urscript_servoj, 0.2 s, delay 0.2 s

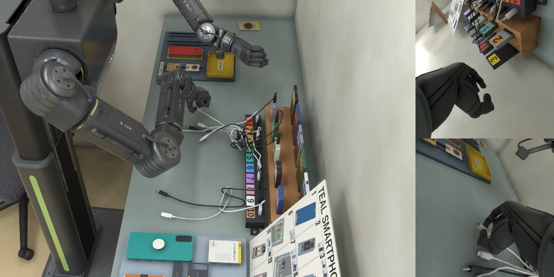R joints 43 -2 -90 94 16 -69 46, 335 203 30, 3 -2 -100, 62 78 0, 0, tips 14 32 90, 16 47 92, 6 37 53, -9 35 47, -18 35 43. L joints 64 76 -100 114 -69 -30 58, 548 294 191, 96 23 -14, -23 97 0, 6, tips 14 -26 90, 15 -53 92, 5 -37 62, -9 -34 55, -18 -32 50. Torso joints 791. Base. Camera 492 -991 1109, -7 70 -71, 99 11 0
servoj([0.7512, -0.0338, -1.5728, 1.6391, 0.2721, -1.1967, 0.8064]) # right
rq_move(255) # right
set_thumb([0.014, 0.032, 0.090]) # right
set_index([0.016, 0.047, 0.092]) # right
set_middle([0.006, 0.037, 0.053]) # right
set_ring([-0.009, 0.035, 0.047]) # right
set_little([-0.018, 0.035, 0.043]) # right
servoj([1.1112, 1.3281, -1.7467, 1.9850, -1.2068, -0.5218, 1.0080]) # left
rq_move(237) # left
set_thumb([0.014, -0.026, 0.090]) # left
set_index([0.015, -0.053, 0.092]) # left
set_middle([0.005, -0.037, 0.062]) # left
set_ring([-0.009, -0.034, 0.055]) # left
set_little([-0.018, -0.032, 0.050]) # left
set_torso([0.791])
set_base([0.000, 0.000, 0.0000])

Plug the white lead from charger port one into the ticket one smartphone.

servoj([0.6695, -0.0806, -1.6472, 1.7079, 0.2376, -1.2091, 0.8467]) # right
rq_move(254) # right
set_thumb([0.017, 0.047, 0.082]) # right
set_index([0.018, 0.033, 0.083]) # right
set_little([-0.018, 0.034, 0.043]) # right
servoj([1.1118, 1.3284, -1.7465, 1.9856, -1.2056, -0.5214, 1.0070]) # left
rq_move(236) # left
set_index([0.015, -0.053, 0.091]) # left
set_little([-0.018, -0.033, 0.049]) # left
set_base([0.000, 0.000, -0.0001])
